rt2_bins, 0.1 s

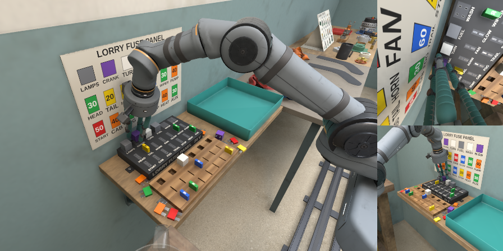R 754 204 73, 31 1 -95, -46 -88 -16, 33. Base. Camera 265 519 542, 50 -62 -61, -76 -65 3

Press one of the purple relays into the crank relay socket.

0 128 129 126 128 128 128 205 128 128 128
